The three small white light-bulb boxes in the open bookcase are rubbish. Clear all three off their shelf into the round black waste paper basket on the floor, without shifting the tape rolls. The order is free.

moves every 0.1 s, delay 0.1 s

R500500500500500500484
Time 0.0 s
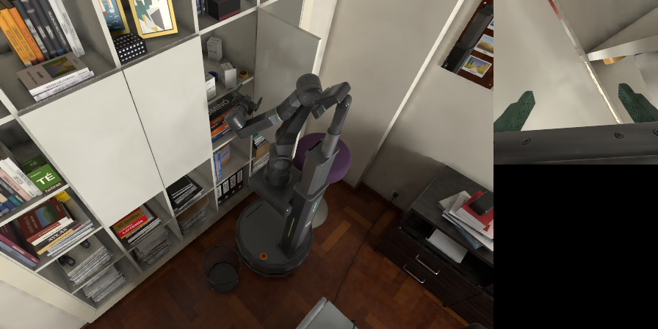C553 R509748557533507594416457532110e566696498

R499500500499501502500
R499499501499502504500
R498497501498504509500
R496495501497506516500
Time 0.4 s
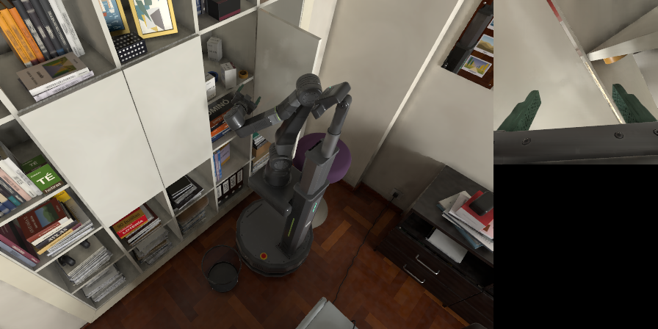C553 R509748558534510593418454535094e566696498

R494493502495508523500
R492492502494511528500
R490491502494514532500
R489490501494515534500
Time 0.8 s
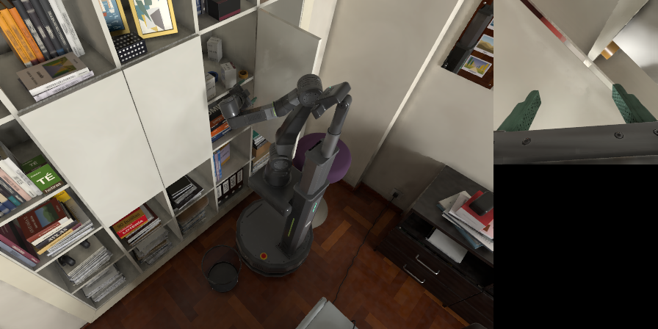C553 R506745558540531586446432549094e567696497

R488489501494516534500
R488489501494516534500
R487490501494517534500
R487489501494517534500
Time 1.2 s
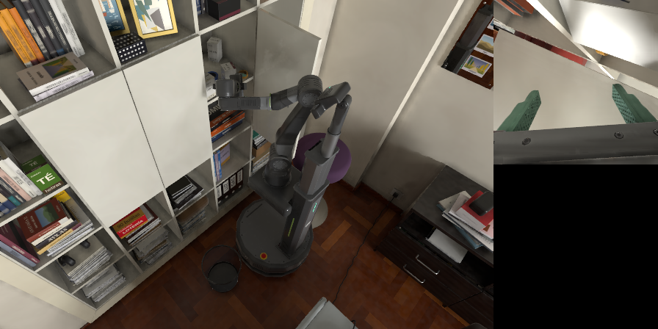C553 R501740559536558573499422563094e567696496

R487488502494517534500
R486488502494518533500
R485487501493519533500
R484487501493518533500
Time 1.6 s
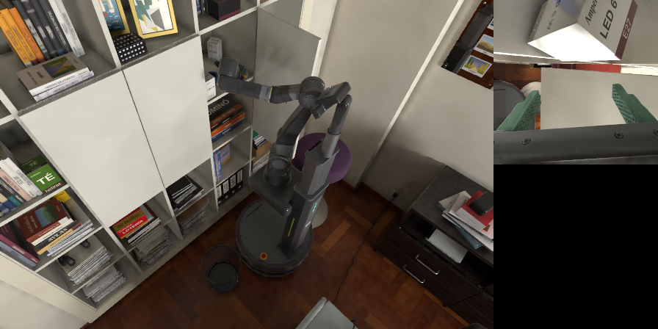C553 R495735559519579558552442562094e568697494

R486487502493517531500
R487487502493516528500
R488489501493514524500
R490491501494511520500
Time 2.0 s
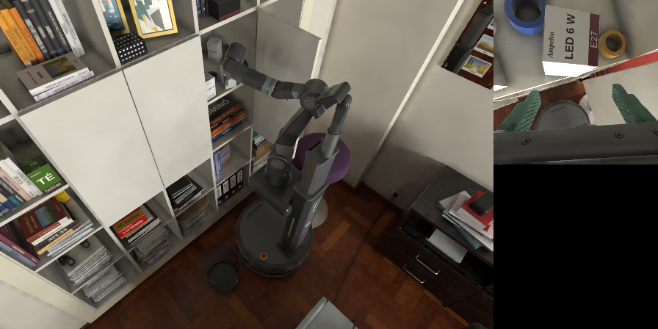C553 R488730560494588547585480548094e570697491

R492493501496507514500
R495495501498504509500
R497498500499502505500
hold
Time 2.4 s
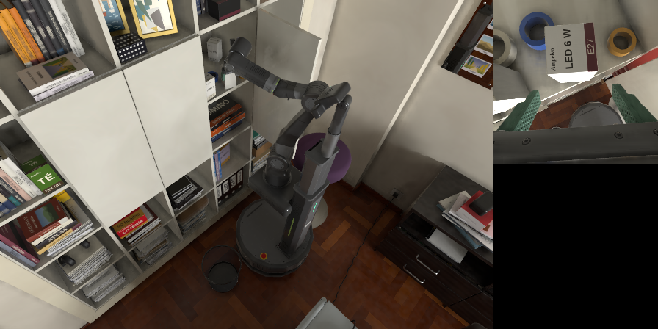C553 R486727560482588543592499540094e572698489

R500500500
hold
R500500501500500500503
hold
R499501502502501500500
R497503504504502501500
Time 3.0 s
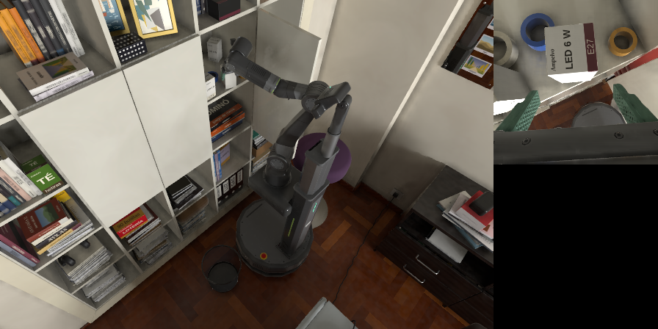C553 R485727560481588543592500540097e572698489

R495505507506503502500
R493507513507504503500
R492509518507504503500
R491510521505503502500
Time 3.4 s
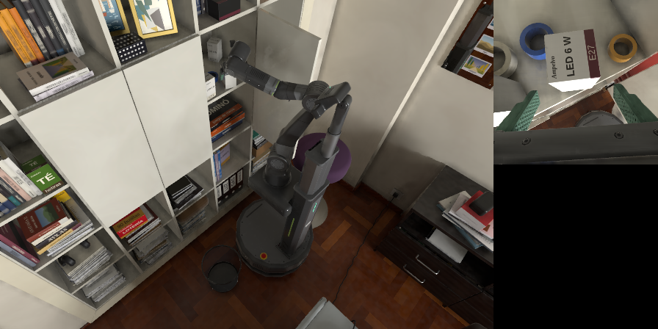C553 R483729563481584551593500536097e572698489

R491511523503501501500
R492510522
R494508517
R496505512
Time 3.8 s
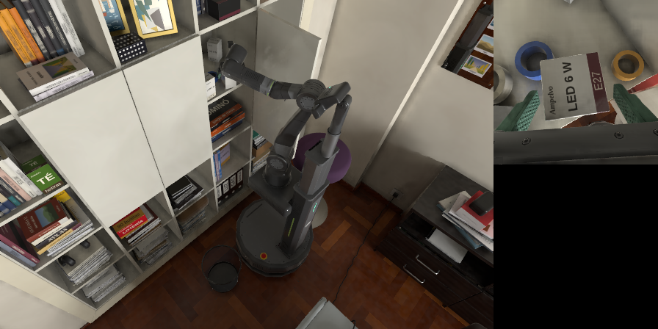C553 R480733573481581555594500533097e566697490

R498503508
R499502504
hold
hold
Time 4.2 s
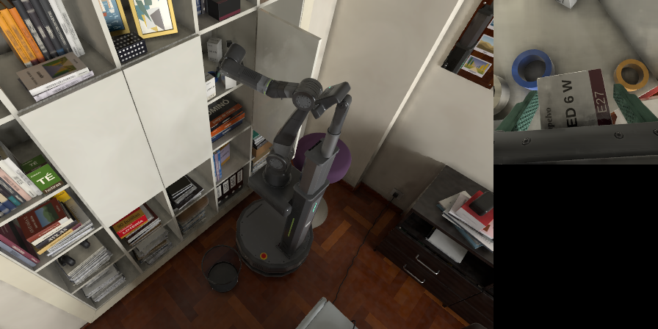C553 R478735577480581556594500534097e563696490

R500499500500500500460
R500499500500500500460
R500500500500500500460
hold
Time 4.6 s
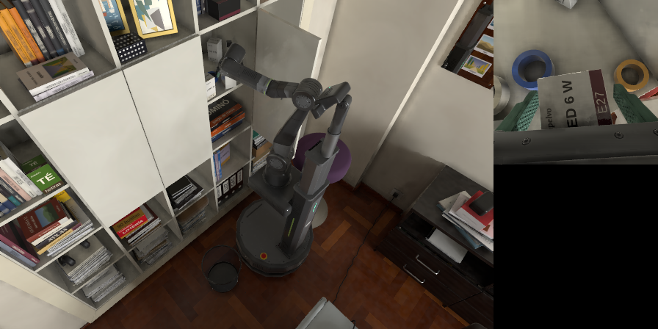C553 R478735577480581556594500534097e563696490

hold
R500500500500500500480
hold
hold
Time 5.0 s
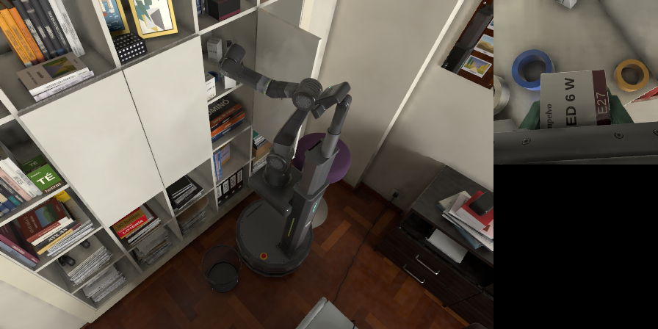C553 R478735577480581556594500534059e563696490

R500500500500500500495
hold
R500499500
R500497500
R500493500
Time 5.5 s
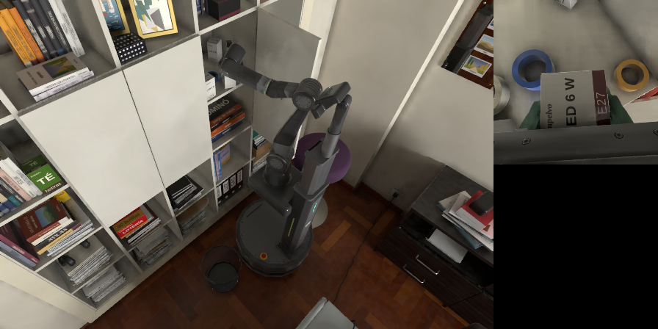C553 R478735577480581556594500534059e563696490

R500486500
R500481500
R500480500
R500482500
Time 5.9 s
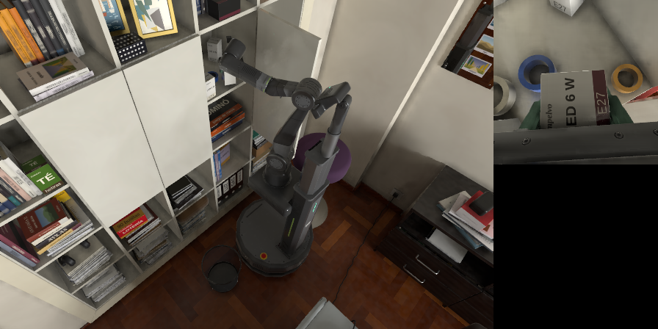C553 R478729577480581556594500534059e563696491

R500487500
R500492500
R500496500
hold
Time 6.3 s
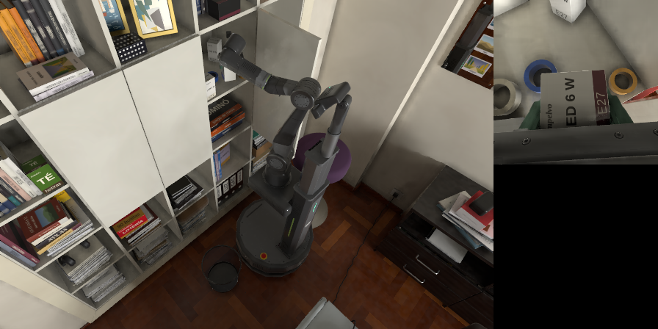C553 R478724576481581556594500534059e562696491

hold
R500500499
R500500496
R500500491500500499500
R500500481501499497500
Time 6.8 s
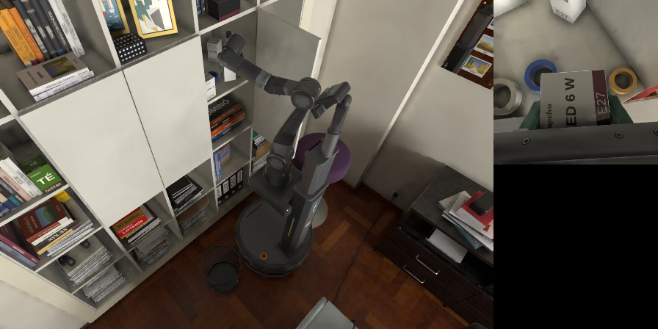C553 R478724576481581556594500533059e562696491

R501501472501497496500
R500502462501496495500
R498504455501495494500
R495507450501493494500
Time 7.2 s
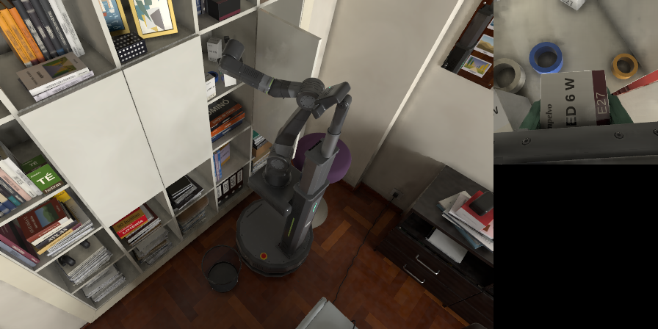C553 R478724564483581557593494537059e568697492

R493512449500491495500
R492520452499488498500
R491528458498485500500
R492533465496483501500
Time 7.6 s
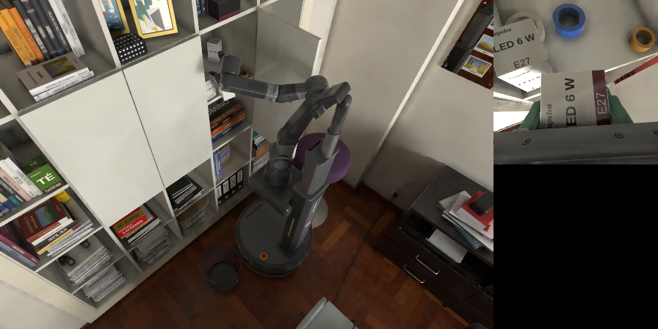C553 R475729543481581556587487548059e575698498

R493536471495482502500
R492537476495481503500
R491538479496481503500
R490540480496482502500
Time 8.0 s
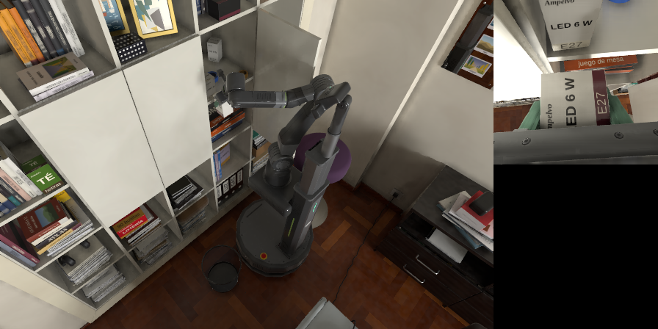C553 R472744530466583545571492570059e583701503

R490540481495482502500
R490541482495481502500
R490543483496481502500
R490544482496482502500
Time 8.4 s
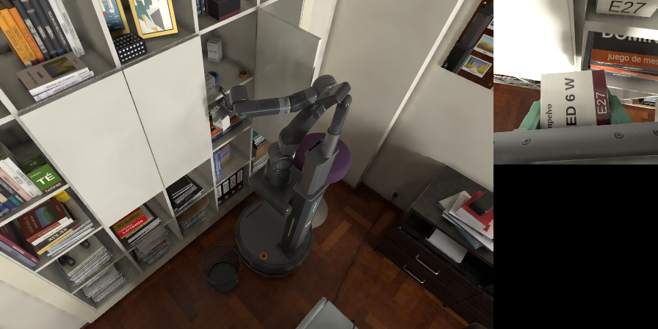C553 R468762521453584528550499587059e586702504

R490545481495482501500
R490548480496482501500
R490549479496482501500
R491550478497483501500
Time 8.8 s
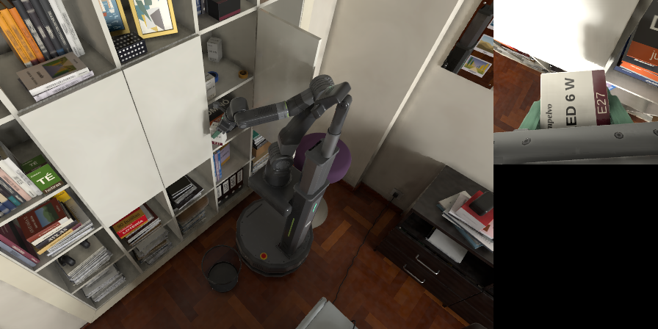C553 R464781513446584510525504597059e581700502

R491550477498484501500
R492549476498486501500
R492549475499487502500
R493549474500487502500
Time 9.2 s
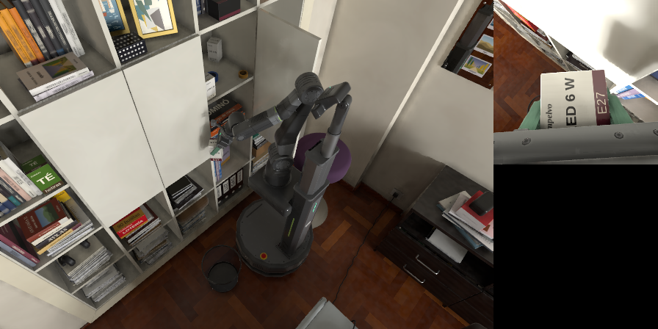C553 R460803503444583495502508600059e564696500

R494548473501488501500
R494548472501489500500
R495548472501490500500
R495548472501490501500
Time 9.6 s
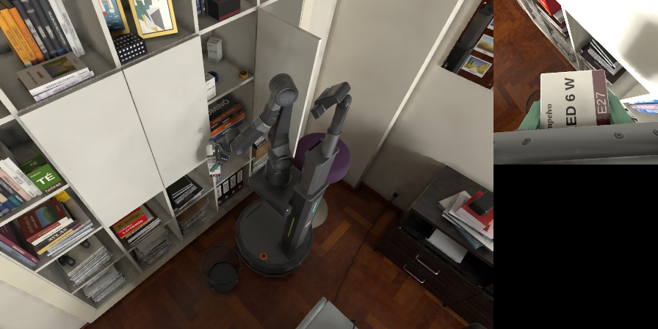C553 R457824491445582486484506599059e536696495

R497547471501490501500
R497547471501490500500
R497548471501491499500
R498548472501491499500
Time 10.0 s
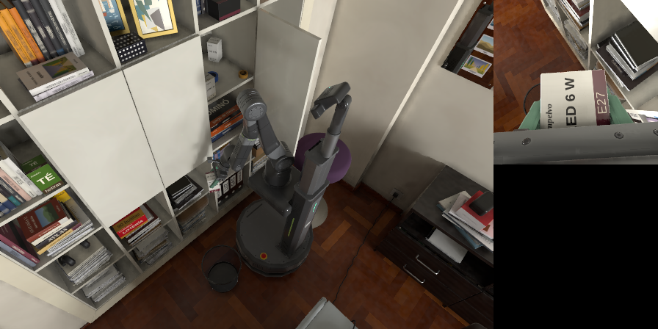C553 R455844479447582480470504595059e504706481

R499547472501491500500
R500547473501492499500
R500547473501492499500
R500547473502492499500
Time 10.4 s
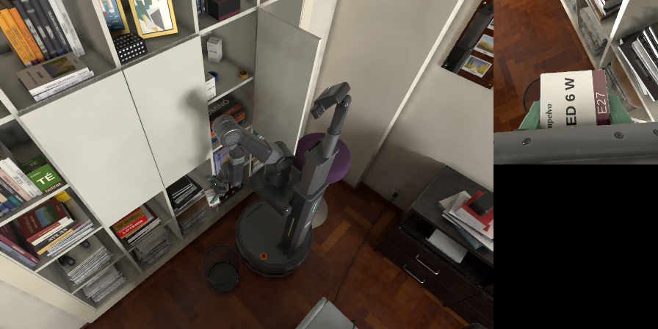C553 R454865467451584475458502591059e482726462

R501547473502493498500
R502547473502493497500
R502546474502493498500
R502546474502493498500
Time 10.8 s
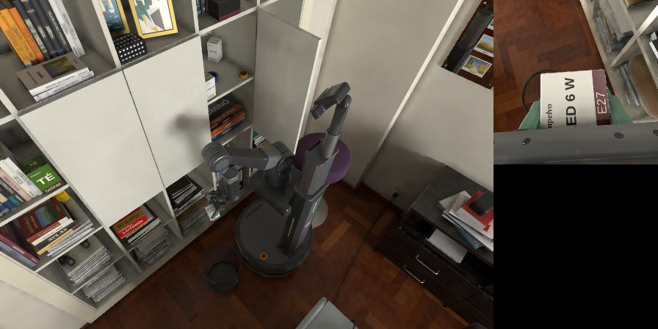C553 R454886454456586473448501585059e472747446

R502547474502493497500
R503548474503493496500
R503547475503493496500
R503547476503494496500
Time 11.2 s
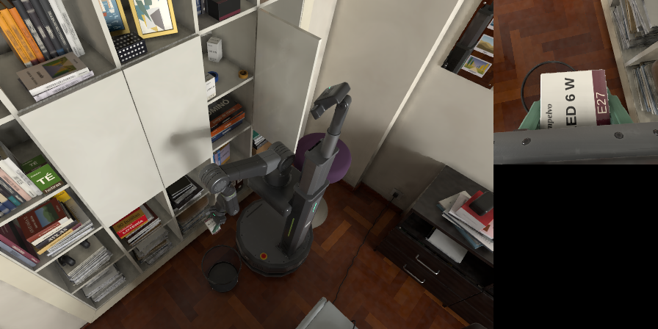C553 R455907443463588472439500580059e470767433

R503547476504494495500
R503548477504494495500
R504549478505494495500
R504549480505495494500
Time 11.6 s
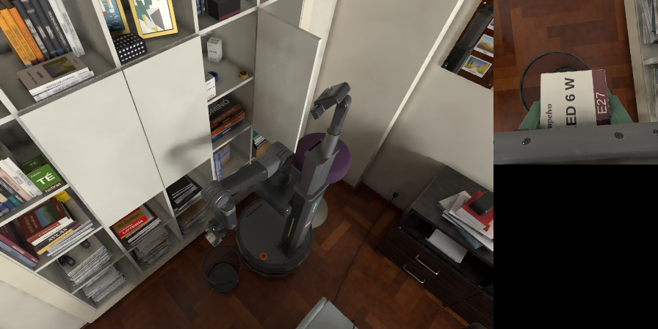C553 R456928432472592474432500574059e471785424

R504549482506495494500
R503551486507496494500
R503552490508497493500
R503552496508499492500
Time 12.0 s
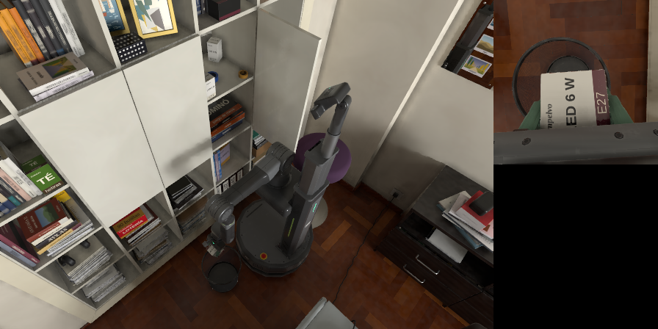C553 R457951424482596481427500569059e475803419

R503552500509500492500
R502549502507500493500
R502543502505500495500
R501535502503500497500
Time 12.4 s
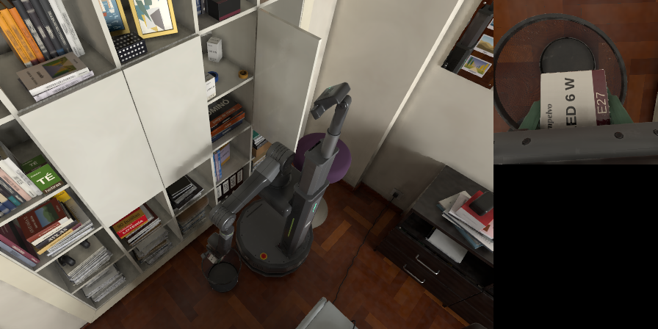C553 R458974423493600493426500568059e477824420

R501527501
R500518500499499501500
R500510500
R500504500
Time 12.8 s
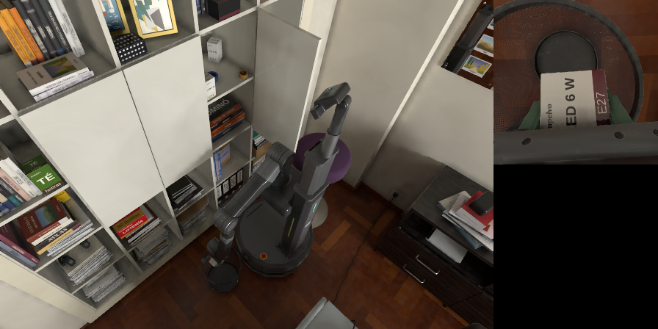C553 R458986423496600495426500567059e479837422

hold
hold
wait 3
R500502500e500504500
R500508500e500509500
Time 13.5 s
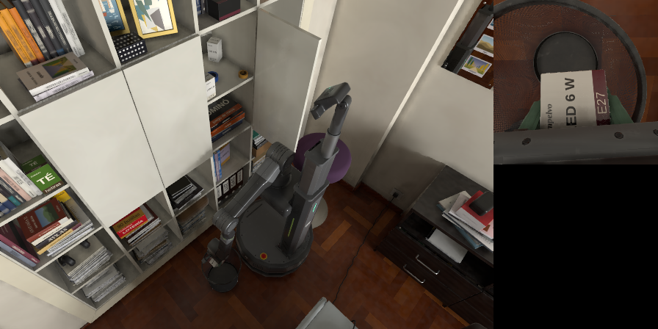C553 R458988423495600495426500567059e480839422

R500515501e500516500
R500520501e500521500
R500525500e501526501
R500526500e502527501
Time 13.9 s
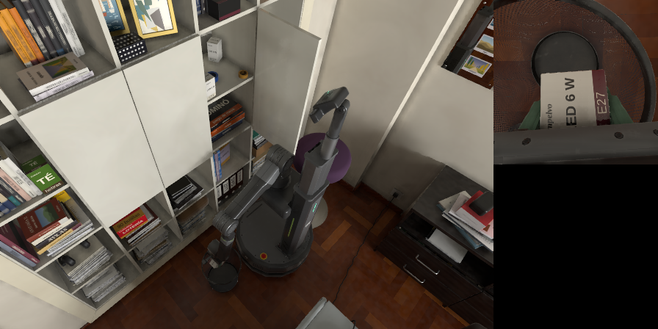C553 R458994423495600495426500567059e480845423

R500524500e501525501
R500521500e500522500
R500520501e500521500
R500519500e500521500
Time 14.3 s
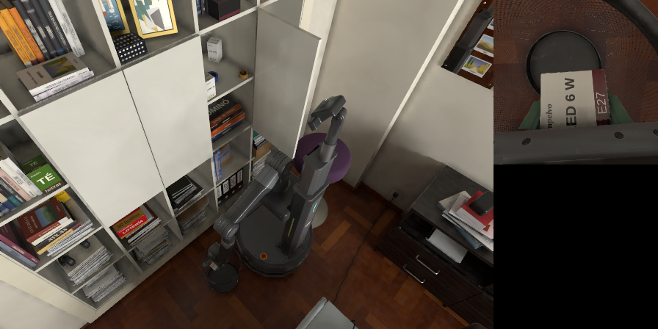C553 R458999423495600495426500567059e480856423

R500520500e500521500
R500520500e500521500
R500519501e500520500
R500519500e500520500
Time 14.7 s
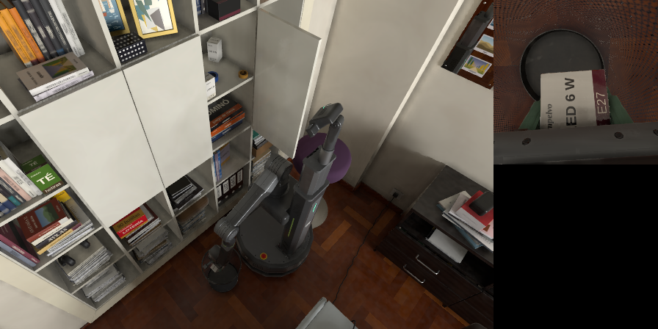C553 R458999423495600495426500567059e480865423

R500519500e500520500
R500519500e500520500
R500519500e500520500
R500517501e499517499
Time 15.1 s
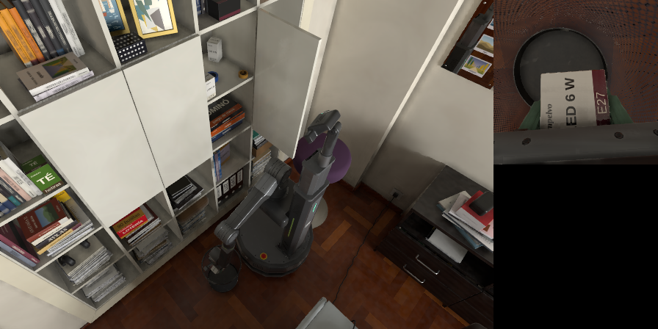C553 R458999423495600495426500567059e480874423

R500511500e499511498
R500504500
hold
hold
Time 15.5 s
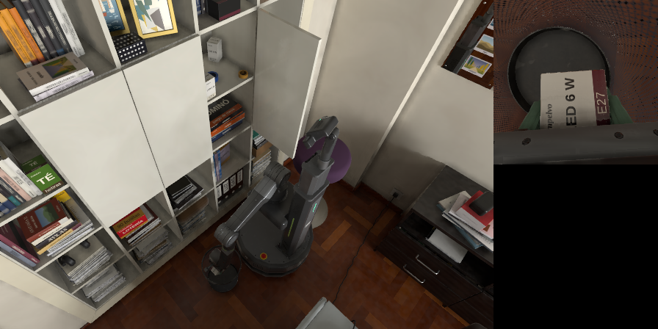C553 R458999423495600495426500567059e479879422

hold
hold
R500500500500500500521
hold
hold
